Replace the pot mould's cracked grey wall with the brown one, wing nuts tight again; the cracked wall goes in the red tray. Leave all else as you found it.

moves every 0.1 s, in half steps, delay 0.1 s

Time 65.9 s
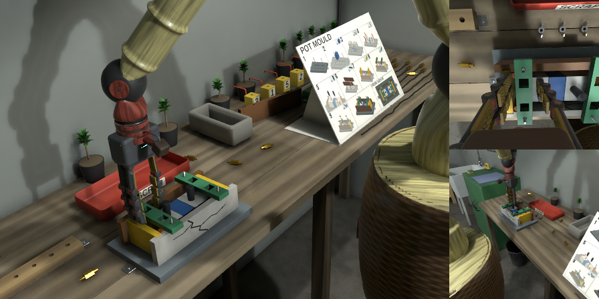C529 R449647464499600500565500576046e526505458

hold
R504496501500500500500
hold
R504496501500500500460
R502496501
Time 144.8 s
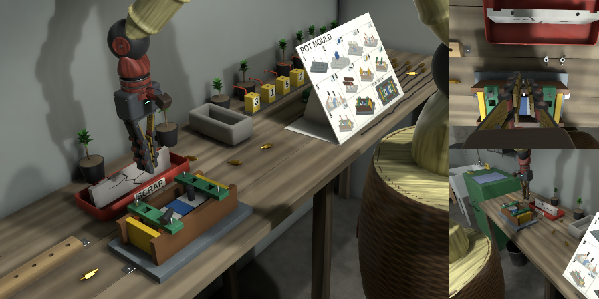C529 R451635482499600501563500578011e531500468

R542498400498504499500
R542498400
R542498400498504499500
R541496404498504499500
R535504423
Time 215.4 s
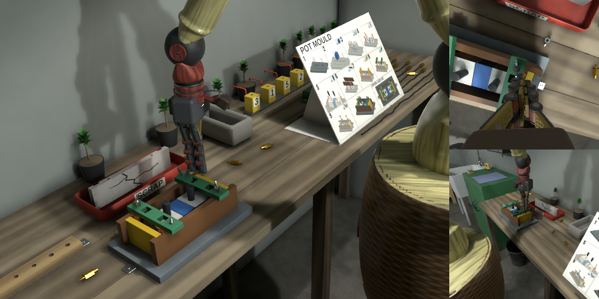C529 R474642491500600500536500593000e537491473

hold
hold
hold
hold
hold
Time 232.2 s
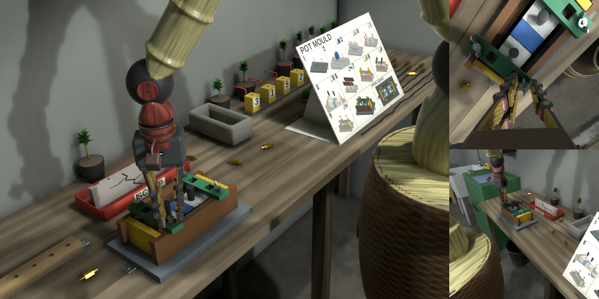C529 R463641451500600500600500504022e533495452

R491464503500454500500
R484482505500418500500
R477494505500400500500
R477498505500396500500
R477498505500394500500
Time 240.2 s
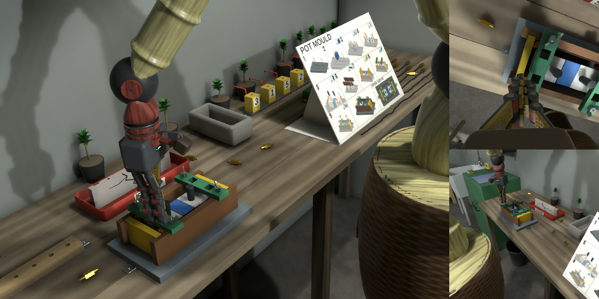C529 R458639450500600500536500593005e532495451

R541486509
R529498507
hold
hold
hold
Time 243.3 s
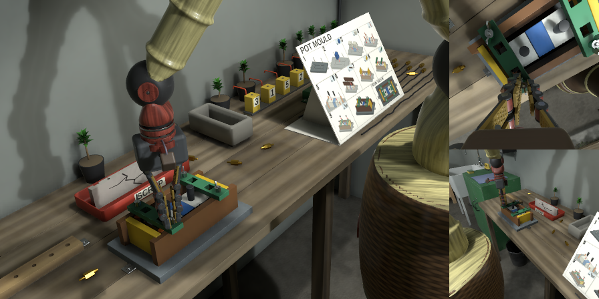C529 R463644451501600501600499508011e532496452

R502496501499562504500
R501496503499528504500
hold
R501496503499504502500
hold
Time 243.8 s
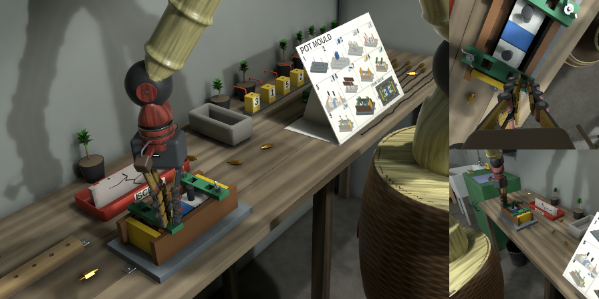C529 R463644451501600500598499482011e532496452

R501496503499502502514
hold
hold
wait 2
R504496501
hold
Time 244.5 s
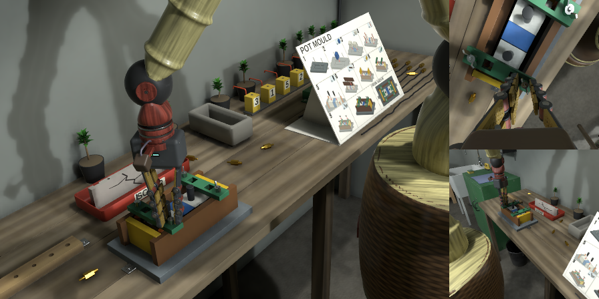C529 R463644451500600500598500481025e532496452

hold
R502494501
R502476501
R502454501500500500534
R504434501
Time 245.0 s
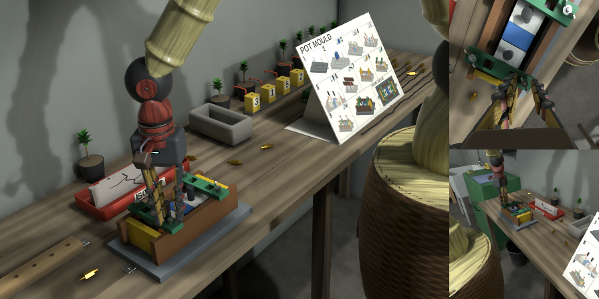C529 R463638451500600500598500481025e535494452

R504422501
R501408503
R501402503
R504414501
R502432501
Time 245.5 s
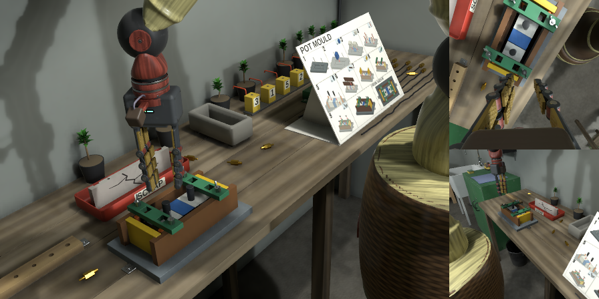C529 R463617451500600500598500481050e546484452

R502462501
hold
hold
hold
hold
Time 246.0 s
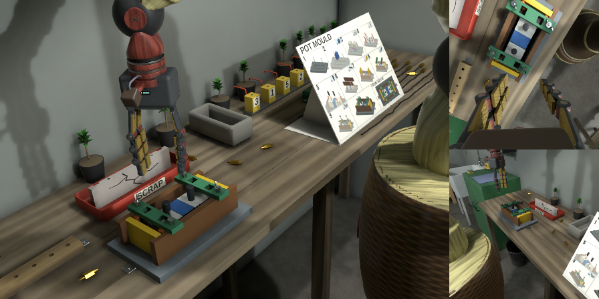C529 R463614451500600500598500481059e548483452

hold
hold
hold
hold
hold
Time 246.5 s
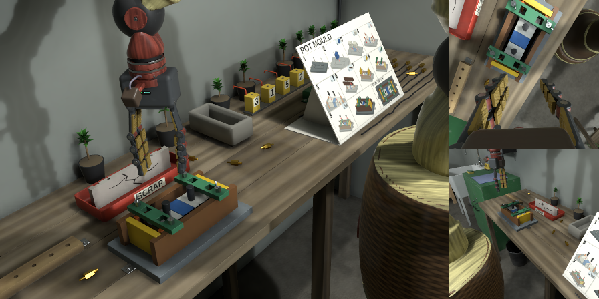C529 R463614451500600500598500481059e548483452

hold
hold
hold
hold
hold
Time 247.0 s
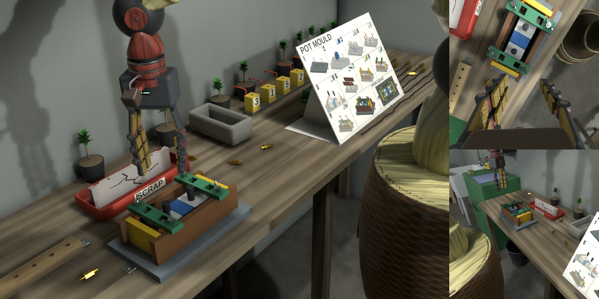C529 R463614451500600500598500481059e548483452

done
